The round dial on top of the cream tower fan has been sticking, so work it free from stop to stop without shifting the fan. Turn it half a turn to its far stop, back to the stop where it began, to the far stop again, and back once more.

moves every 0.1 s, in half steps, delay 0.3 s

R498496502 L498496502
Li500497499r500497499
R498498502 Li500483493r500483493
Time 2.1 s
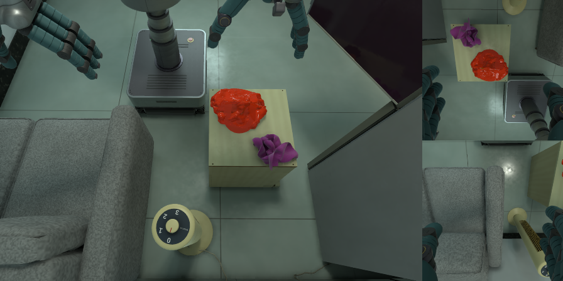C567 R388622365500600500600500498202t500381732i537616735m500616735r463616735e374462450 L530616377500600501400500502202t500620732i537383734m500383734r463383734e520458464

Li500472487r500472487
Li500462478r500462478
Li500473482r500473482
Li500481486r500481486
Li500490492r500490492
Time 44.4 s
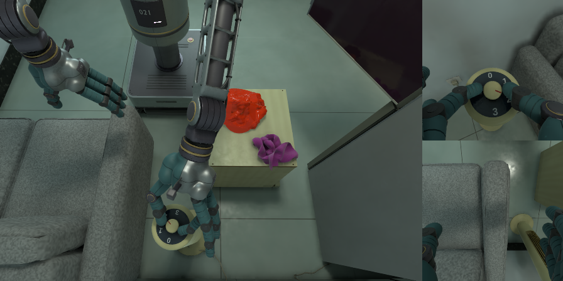C567 R387676365500600500600500498202t500381732i537616735m500616735r463616735e373517450 L469679263472568432407499537041t500536731i537363726m500466734r463363726e505574424

L492492501502454496500i500494494r500497497e329506496
L492492501499456494500r500494495
L490490499497456494500i500498498
R500496502 L490490499495452492500r500495495
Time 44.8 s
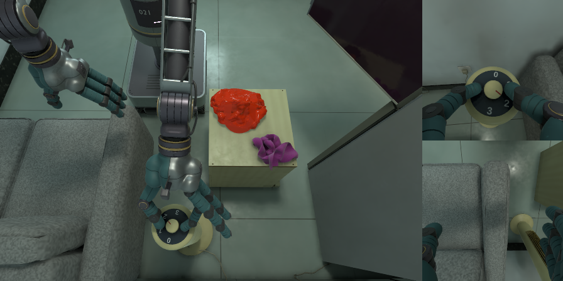C567 R387676365500600500600500498202t500381732i537616735m500616735r463616735e373517450 L470680263494570429400498506046t500539731i537340710m500465734r463340711e480563422

L488490499493450491500r500499499
L486490499493458491500
L488492499493466491500
R502496502 L494496501493480493500
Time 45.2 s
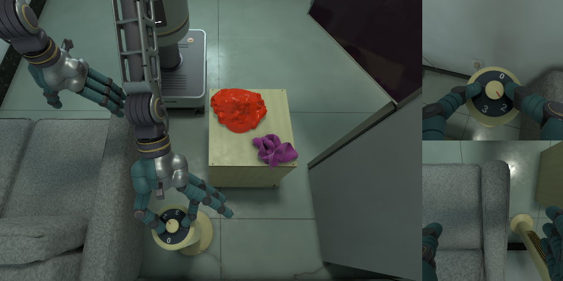C567 R387676365500600500600500498202t500381732i537616735m500616735r463616735e373517450 L470680263516571431403497475046t500538731i537336706m500464734r463336706e451568424

R500496502 L492498501
R502496502 L500494502
hold
R502498502
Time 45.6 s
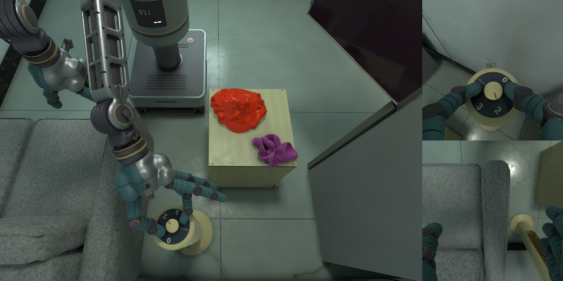C567 R387676365500600500600500498202t500381732i537616735m500616735r463616735e373516450 L469679263535568435412499452046t500538731i537336706m500464734r463335706e435582425

hold
L500496502t500498500m500502500
L500498502t500496500m500504500
L500500504
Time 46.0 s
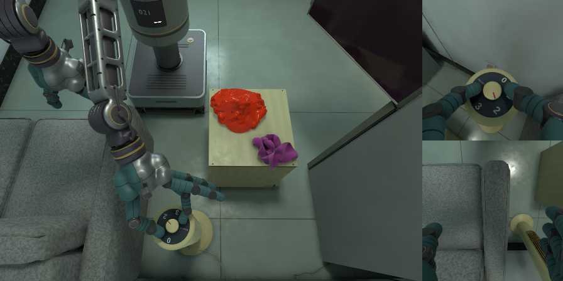C567 R387676365500600500600500498202t500381732i537616735m500616735r463616735e373517450 L469679263536566434412500452046t500538731i537336706m500464734r463336706e434583426

L502500504t500496500m500504500
Lt500496500m500504500
Lt500496500m500504500
Lt500496500m500504500
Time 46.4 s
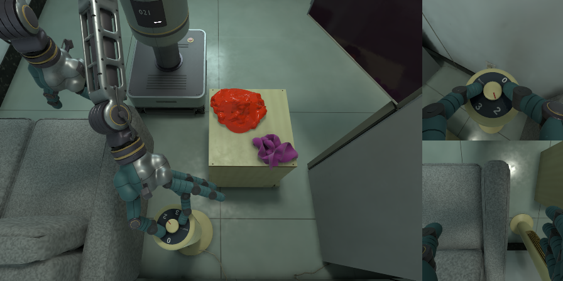C567 R387676365500600500600500498202t500381732i537616735m500616735r463616735e373517450 L469679263536566434412500452040t500536731i537336706m500467734r463336706e434584426

Lt500501500m500499500
L502496502500502500500t500496499i500503503m500507498r500503503
L504498504502514500500t500493498i500510508m500513496r500509508
L508500503506528501500t500491497i500510508m500515495r500510508
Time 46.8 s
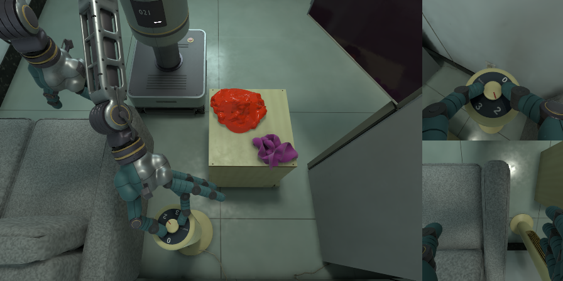C567 R387676365500600500600500498202t500381732i537616735m500616735r463616735e373517450 L469680263536566434412500452033t500532732i537336706m500471734r463336706e433584426

L509500505506536503500t500490497i500510508m500515495r500512509
R502496502 L509502505506538503500t500487496i500510507m500516494r500510508
L509502505506538503500t500486495i500510507m500518493r500510507
L509502505506538503500t500484494i500511507m500521492r500511507
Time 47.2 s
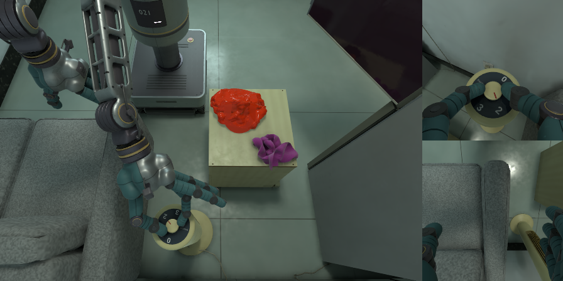C567 R387676365500600500600500499202t500381732i537616735m500616735r463616735e373517450 L469680262530567432408501461030t500532732i537344713m500474733r463343713e437578425

L509502505506538503500i500511507m500522492r500507505
L507502507506538503500t500483494i500511506m500523491
L507504507504540504500i500511506r500494496
R500496502 L507504505503540506500i500511506
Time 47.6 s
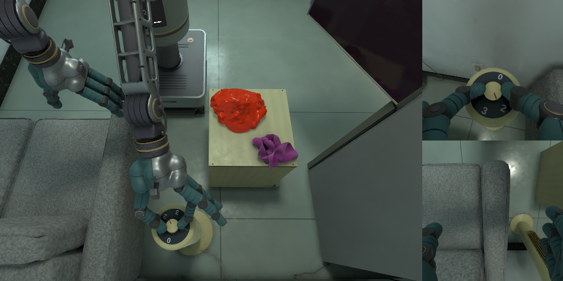C567 R387676365500600500600500498202t500381732i537616735m500616735r463616735e373517450 L469680262511569428401502486029t500531731i537355721m500474733r463359725e456566423

L507504505501540506500i500510505
L507502505499540506500r500502501
L507502505497540506500i500504502r500504502
L508502503497540506500
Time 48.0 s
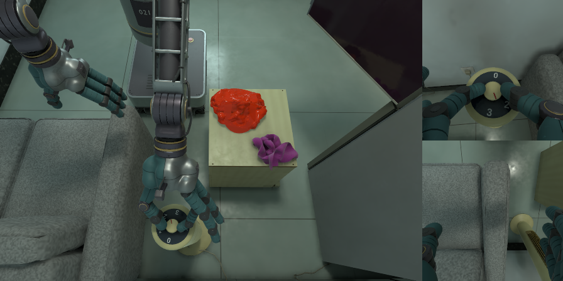C567 R387676365500600500600500498202t500381732i537616735m500616735r463616735e373517450 L469680262493570429401503513028t500530731i537368729m500473733r463359725e483564422

L508500503495540507500m500524491r500504502
L508500503493536509500r500505503
L506500503495524509500
L505500506r500505502
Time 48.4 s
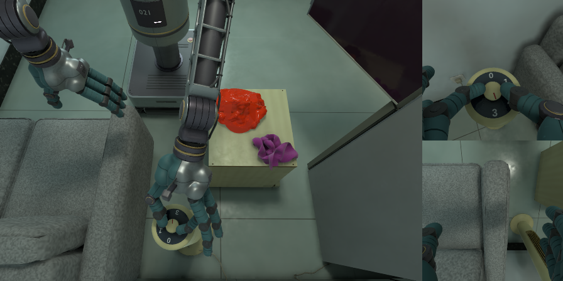C567 R387676365500600500600500498202t500381732i537616735m500616735r463616735e373517450 L469680262473569433408502539028t500530731i537375732m500473733r463362726e506576423

hold
hold
L503500506r500504502
Lr500506502
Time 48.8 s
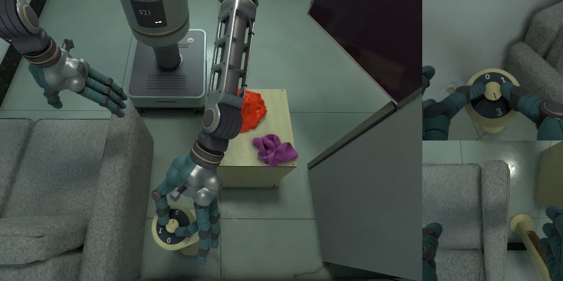C567 R388676365500600500600500499202t500381732i537616735m500616735r463616735e373517450 L469679262459566437417500555028t500530731i537376732m500474733r463367729e513589424

L500500504502490498500
L497500506504474498500
L495500509506464497500
L495502509508462497500
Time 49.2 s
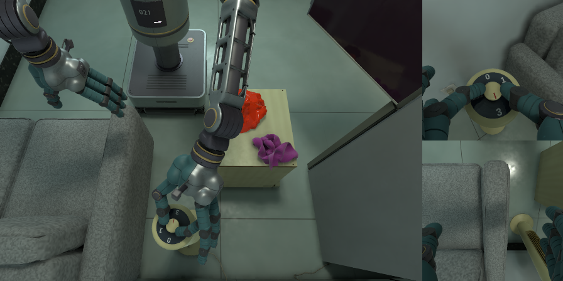C567 R387676365500600500600500498202t500381732i537616735m500616735r463616735e373517450 L470679262459566437416500555028t500530731i537376732m500474733r463372731e514589424

L493502507510462495500
L493502507508462495500
L493504507506460497500
L495504507506460497500
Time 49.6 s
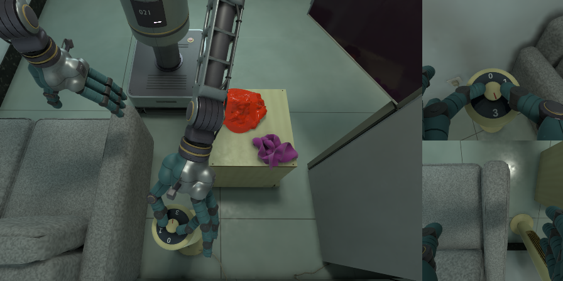C567 R387676365500600500600500498202t500381732i537616735m500616735r463616735e373517450 L469680262473567431407499536028t500530731i537376732m500474733r463375732e507575424

L495504507506460495500
L495504507504458496500
L495504507502458496500e345534502
L495504507500458496500
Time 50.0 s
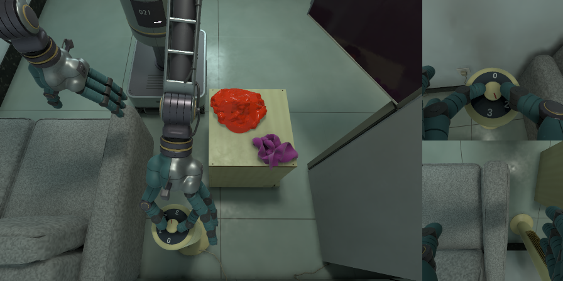C567 R388676365500600500600500498202t500381732i537616735m500616735r463616735e373517450 L469680262492570429400498510028t500530731i537376732m500474733r463375732e484564422

L494502505497458494500
L494502505495458494500t500485495m500522493
L494500505493460493500t500492498m500510497
L494498505491460493500t500500499m500499500
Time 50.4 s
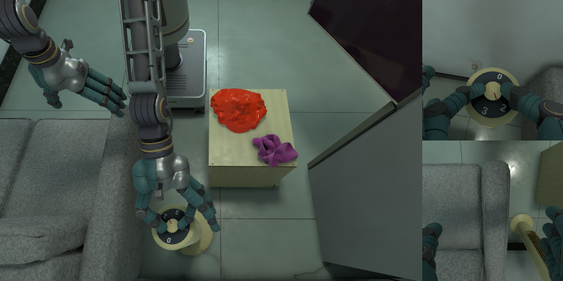C567 R387676365500600500600500498202t500381732i537616735m500616735r463616735e373516450 L469680262512570430402498482028t500530731i537376732m500474733r463375732e456566423

R502496502 L494498503493470493500t500501500
Lm500498500
L502498504500506496500t500502500m500499500
L507494505502524500500t500504500m500497500
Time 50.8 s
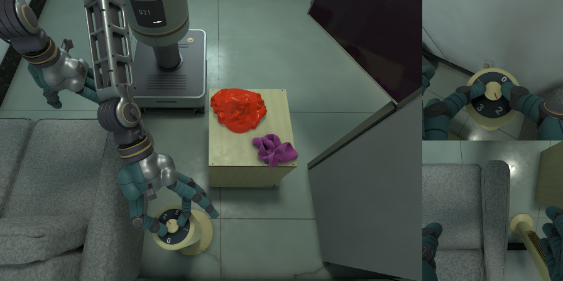C567 R387676365500600500600500498202t500381732i537616735m500616735r463616735e373516450 L469679262532568434411499455029t500531732i537376732m500474733r463375732e437580425

L509492507504536504500t500507500i500482491m500493500r500482491
L509492507506544503500i500478488r500473485
L509494505508546503500i500478487m500495501r500474485
L508494501506548503500t500501501i500479486r500480486
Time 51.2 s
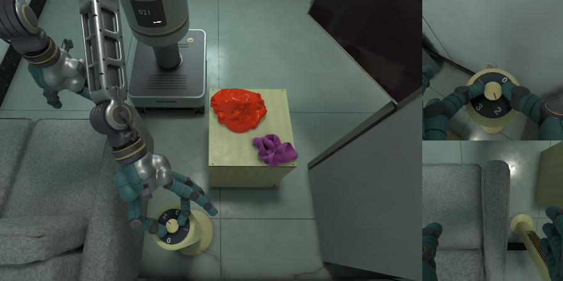C567 R387676365500600500600500498202t500381732i537616735m500616735r463616735e373516450 L469679262533567433410501456034t500533731i537376732m500471734r463375732e435581425

L506492501505548506500i500482486r500486489
L506490501503548506500i500487489r500490492e684494489
L506488501503548506500i500494494r500494495e680522493
L508490499501550506500i500493494e673548498
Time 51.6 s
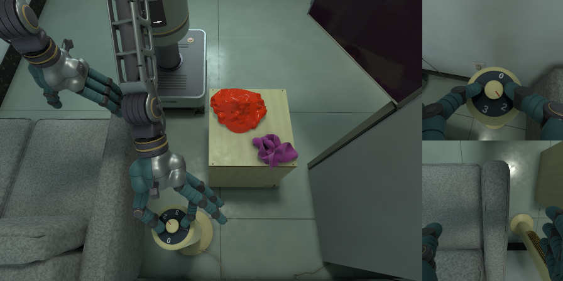C567 R387676365500600500600500498202t500381732i537616735m500616735r463616735e373516450 L470680263512570429401503486046t500539732i537350718m500464734r463347716e455565423

R498498502 L510490499497550506500i500493494e661570501
L510488497495550509500i500494494r500498498e641592503
L510490499495546509500i500497497
L512488499493538511500i500497497r500496496
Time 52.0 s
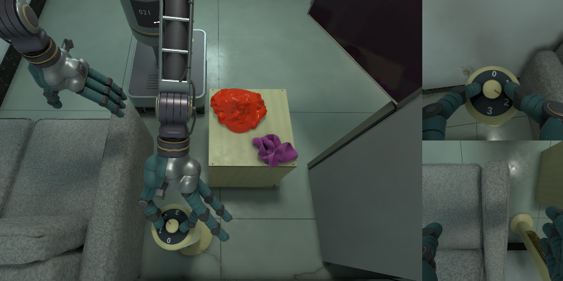C567 R387676365500600500600500498202t500381732i537616735m500616735r463616735e373516450 L469680263489571430402503519046t500538732i537342712m500464735r463338708e486564422

L508492501493528511500i500496496
L506494501495516507500i500494494
R498496502 L500494502496506504500r500495496
hold
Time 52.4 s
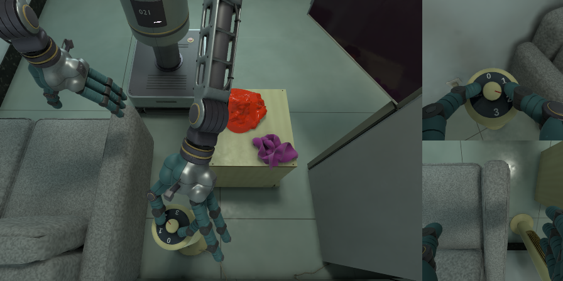C567 R387676365500600500600500499202t500381732i537616735m500616735r463616735e373516450 L469679262466569436413502549046t500538732i537340711m500464735r463339709e507578423

L498496504r500497497
hold
R500498502
L498496502t500494500i500495496m500505500
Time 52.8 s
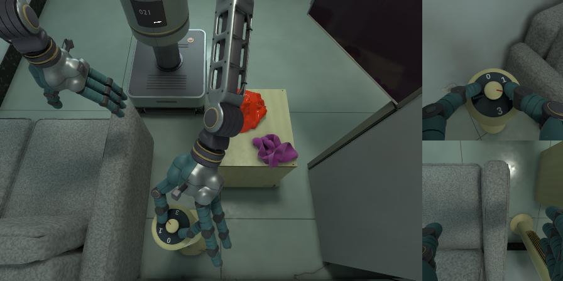C567 R388676365500600500600500499202t500381732i537616735m500616735r463616735e373516450 L470679262459566437416500555046t500538732i537340711m500464735r463336707e511584424

R500496502 L498500502
Lt500494500m500505500
L498498502t500494500m500505500
Lt500494500m500505500
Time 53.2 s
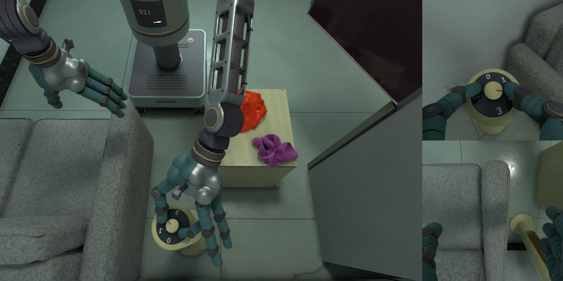C567 R388676365500600500600500498202t500381732i537616735m500616735r463616735e373516450 L470679262459566437416500555044t500538732i537340710m500465735r463335706e511585424

Lt500499499m500505500
Lt500497499m500503499r500501501
R498498500 L500496502t500490497i500503503m500512496r500506505
L496498504500494500500t500483494i500508507m500521492r500510508
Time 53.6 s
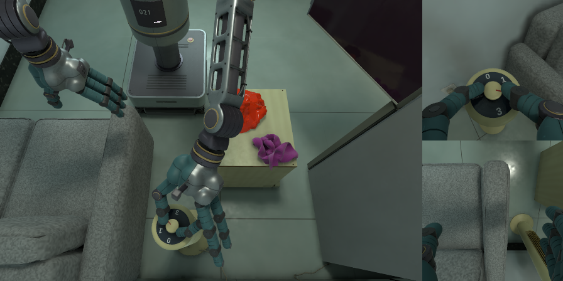C567 R388676365500600500600500498202t500381732i537616735m500616735r463616735e373516450 L470679262459566437416500555032t500531733i537336707m500471735r463335706e511585423

L494500505504480498500t500480493i500510509m500525490r500510508
L492502505506468495500i500510508m500525490r500510508
R498496502 L492502505508462495500i500511508m500526490r500510507
L492502505508462497500i500511508r500510507
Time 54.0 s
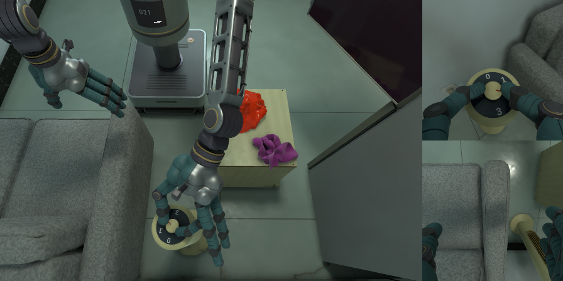C567 R387676365500600500600500498202t500381732i537616735m500616735r463616735e373517449 L470679262460566436416500554029t500530732i537338709m500473734r463340710e511584424

L492504505508462497500r500511507
L492504505506460495500i500501500r500511507
L492504505506460495500r500511506
L492506505504460496500r500511506
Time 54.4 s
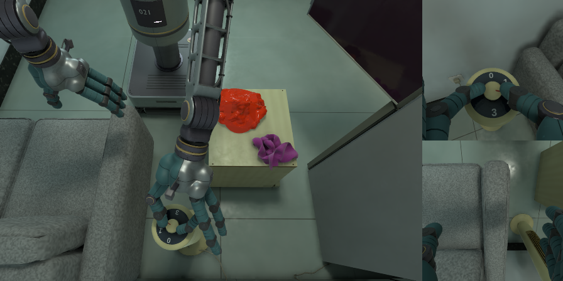C567 R387676365500600500600500498202t500381732i537616735m500616735r463616735e373517449 L469680262476568431405499531028t500529732i537357724m500473734r463353719e500570423

L494506505504460496500r500511506
L494506505502460496500r500510505
L494506505500458496500
R502496502 L494504505498458496500
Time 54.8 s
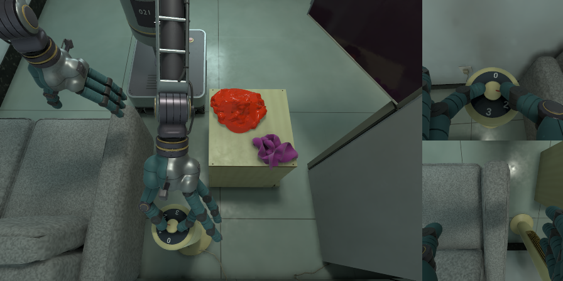C567 R387676365500600500600500498202t500381732i537616735m500616735r463616735e373517449 L469680262496570429400498505027t500529732i537366729m500473734r463366727e475563422

L494504505495458494500
L494502503495460492500t500489496i500495497m500515495
L494500503493460493500t500498499i500499499m500502499r500499500
L494500503493466493500t500501500i500499500m500499500
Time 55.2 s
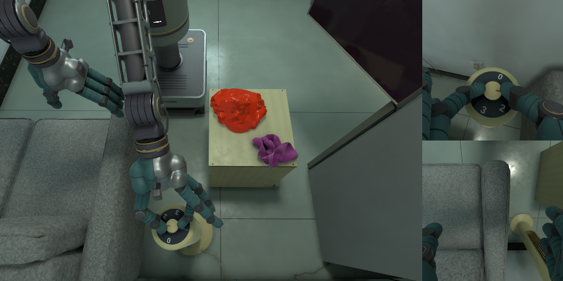C567 R387676365500600500600500498202t500381732i537616735m500616735r463616735e373517449 L469680263515570430403498477027t500530732i537366729m500474734r463375732e447570424

L494500503493480493500t500501500m500498500
L500500504498500496500t500502500m500498500
L507496505500520500500t500503500m500498500
L509492505504532502500t500508500i500486491m500493500r500483491
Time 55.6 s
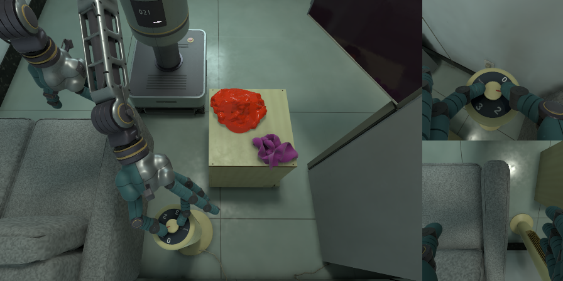C567 R387676365500600500600500498202t500381732i537616735m500616735r463616735e373516450 L469679262535568435413499451030t500531732i537369731m500472734r463374732e431587426

L507492505506540501500t500508499i500485490r500478487
L507494505508544503500t500506499i500479484r500473483
L509496505506544503500t500501500i500488491r500479485
L506492501504544504500r500484488
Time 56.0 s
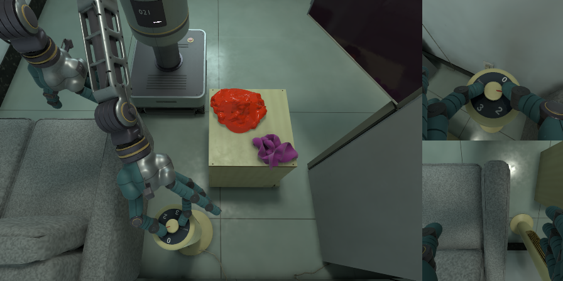C567 R387676365500600500600500498202t500381732i537616735m500616735r463616735e373516450 L470679263530567432408501460037t500535732i537364728m500469734r463371731e432582426

L504492502505546506500i500493494r500490492e667472483
L506490501505546506500i500493494e671496486
R500498502 L508490501503548506500i500494494e672518490
L510490499499548506500i500488489r500499499e666542495
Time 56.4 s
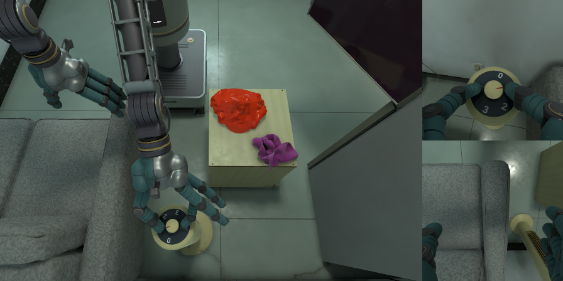C567 R387676365500600500600500498202t500381732i537616735m500616735r463616735e373516450 L469680263509569429401503489047t500539732i537347716m500464734r463342712e454565424

L508490499497550508500r500499499e657566498
L510490499495550509500i500488490
L512488499493544509500i500494494
R498496502 L510492499493534509500i500495495
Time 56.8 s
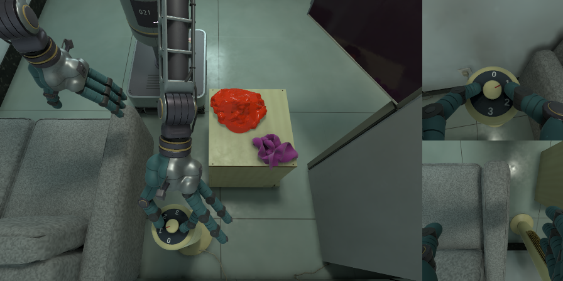C567 R387676365500600500600500498202t500381732i537616735m500616735r463616735e373516450 L469680263487571430402503521046t500539732i537345715m500464734r463337707e483564422

L504494502495520509500i500499499
hold
hold
L498496504
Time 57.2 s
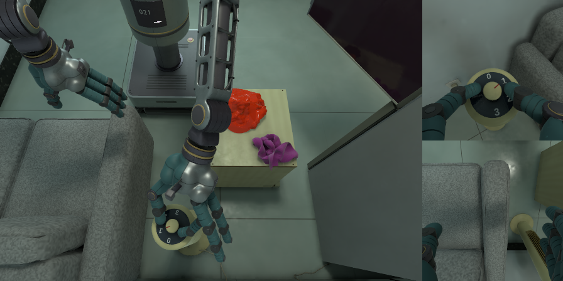C567 R387676365500600500600500498202t500381732i537616735m500616735r463616735e373516450 L469679262465568436413502549046t500539732i537337707m500464734r463336707e503577422

R498498502
hold
hold
L494494505
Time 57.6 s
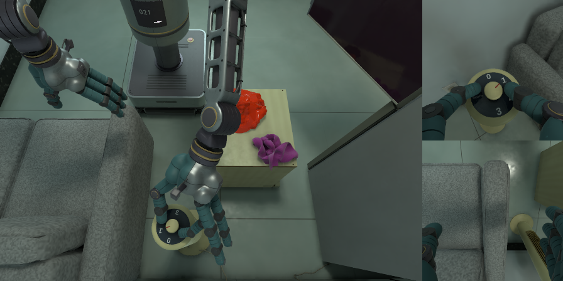C567 R388676365500600500600500499202t500381732i537616735m500616735r463616735e373516450 L470679262461566436415500552046t500539732i537336706m500464734r463336707e506580423

hold
hold
L498496502
hold
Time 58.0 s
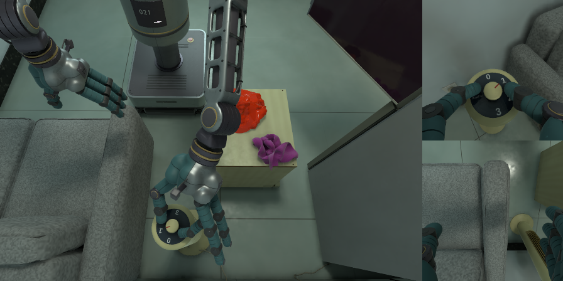C567 R387676365500600500600500498202t500381732i537616735m500616735r463616735e373516450 L470679262461566436415500552046t500539732i537336706m500464734r463336707e506580423

hold
R498496502
hold
hold
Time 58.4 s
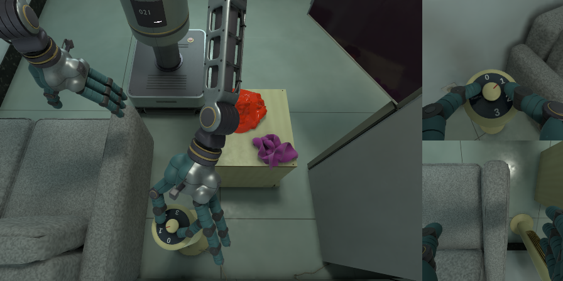C567 R388676365500600500600500498202t500381732i537616735m500616735r463616735e373516450 L469679263461566436415500552046t500539732i537336706m500464734r463336707e506579423

hold
L500498504t500495500m500504500
L500502504
Lt500495500m500504500
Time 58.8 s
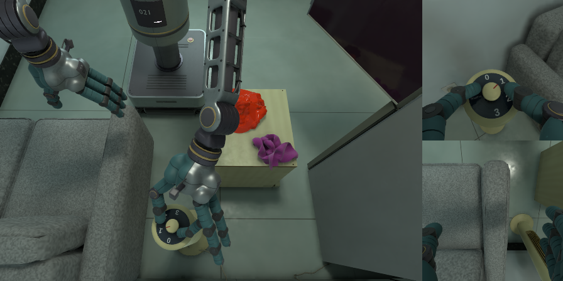C567 R387676365500600500600500498202t500381732i537616735m500616735r463616735e373516450 L469679263461566436415500552046t500539732i537336706m500464734r463336707e506579423

Lt500495500m500504500
L500494502t500495500m500504500
Lt500495500m500504500
Lt500495500m500499500
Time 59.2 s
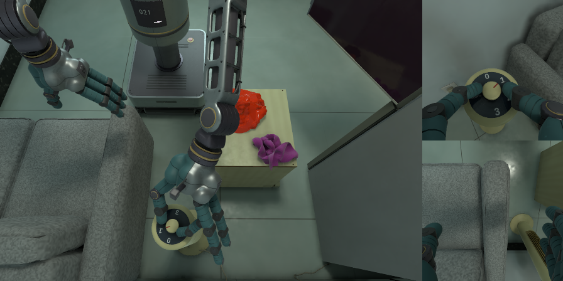C567 R387676365500600500600500498202t500381732i537616735m500616735r463616735e373516450 L469680263461566436415500552038t500534732i537336706m500467734r463336707e506580423

L496496504500498498500t500499500m500501500
L494498505502486498500t500495498i500505504m500509497r500504504
L494502505506472497500t500490496i500510508m500519494r500510508
L492502505508464497500t500484494i500510508m500527490r500510508
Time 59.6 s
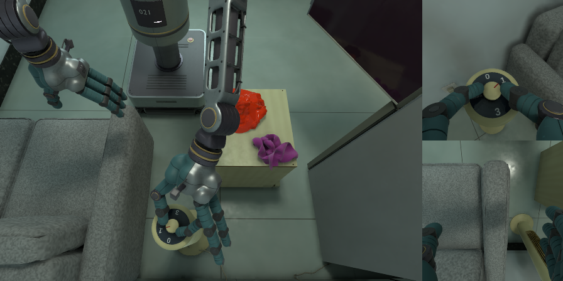C567 R387676365500600500600500498202t500381732i537616735m500616735r463616735e373516450 L469679263461566436415500552031t500530732i537336706m500470735r463336707e506580423

L491502507508462495500t500485494i500510508r500510508
L491502507506462495500t500484494i500510507m500526490r500510507
L493504507506462497500i500510507r500510507
L493504507506462497500i500511507m500526490r500511507
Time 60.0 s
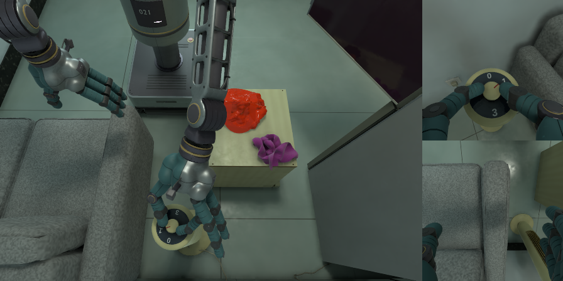C567 R387676365500600500600500498202t500381732i537616735m500616735r463616735e373516450 L469680262472568432407499538028t500528731i537344713m500471734r463345714e500572423

L493504507504462498500i500511507r500511507
L493506507502462496500i500511506r500511506
L493506507502462496500i500511506r500511506
L493506507502460496500i500511506r500510505
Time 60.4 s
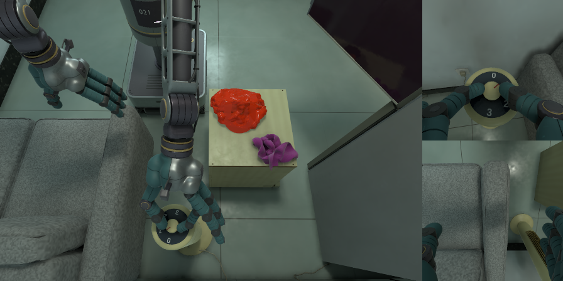C567 R387676365500600500600500498202t500381732i537616735m500616735r463616735e373517449 L469680262490570429401498512027t500527731i537355721m500472734r463356722e479563422

L493506507500460496500i500510505r500509504
L493506507495460494500
L492506505495460494500
R502496502 L492504505493462493500
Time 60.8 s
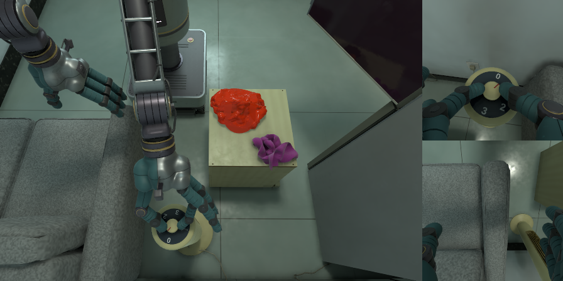C567 R387676365500600500600500498202t500381732i537616735m500616735r463616735e373516449 L469680262509570430401498486027t500528731i537369729m500472734r463369729e452567423

L492506505493464493500
L493506507493478493500
L495504507495492494500
L499504506
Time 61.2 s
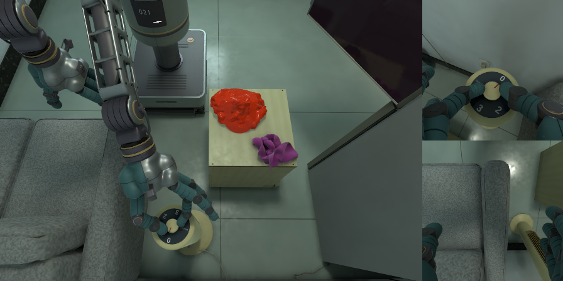C567 R387676365500600500600500498202t500381732i537616735m500616735r463616735e373516450 L469679262529569433409499459027t500528731i537375732m500472734r463375731e431584426

hold
L499504506500500500500
R500498500
Lt500489496m500518494r500501501
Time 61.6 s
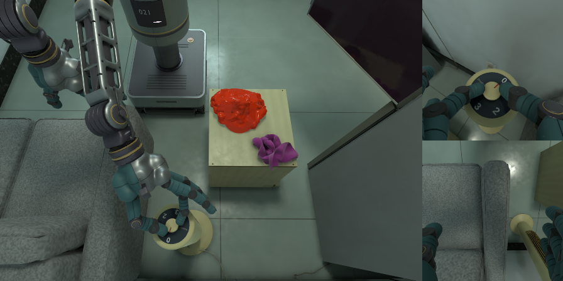C567 R387676365500600500600500498202t500381732i537616735m500616735r463616735e373516450 L469679262538566435413500450027t500528731i537375732m500472734r463375731e427593427

L499500506t500497499m500505499r500501500
L499496506t500501500m500499500r500500499
Lt500501500m500499500r500499500
L499492506t500502500m500499499r500499500
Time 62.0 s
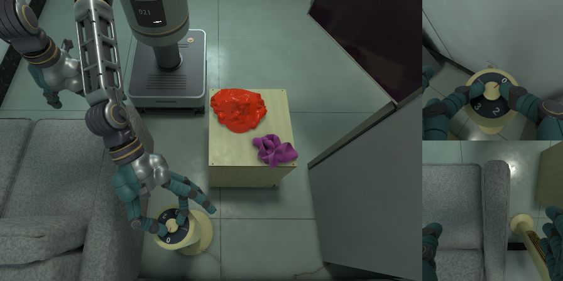C567 R387676365500600500600500498202t500381732i537616735m500616735r463616735e373517449 L469679262538565434413500450027t500528731i537375732m500472734r463375732e427593428

L501478512t500503500m500498500
L502460522t500508500i500491496m500494500r500491496
L502436534t500514500i500476487m500488500r500478488
L500420542t500518500i500473485m500484500r500474485
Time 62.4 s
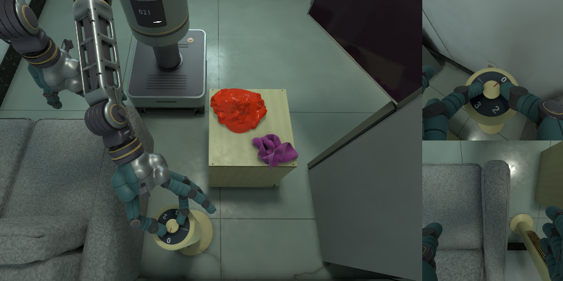C567 R387676365500600500600500498202t500381732i537616735m500616735r463616735e373517449 L468679263538566435413500450031t500529731i537375732m500470734r463374731e426592428

L503408548t500520500i500477485m500482500r500479486
L503404552t500520500i500484487m500481500r500482487
L504400554t500520500i500493494m500481500r500488490
L503404552t500518500i500488489m500483500r500492493
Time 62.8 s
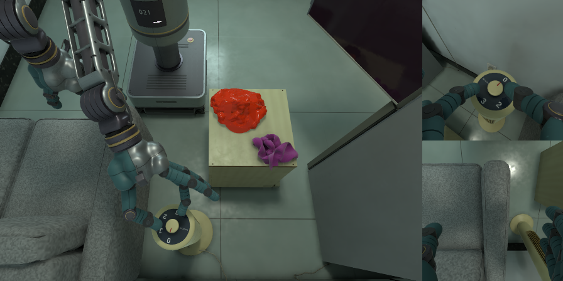C567 R387676365500600500600500498202t500381732i537616735m500616735r463616735e373517449 L468668269537565434413500451054t500541732i537355722m500459734r463356722e419579433

L504418542m500490500r500496496
R502496502 L505440530
L506468515i500496496
Li500496496
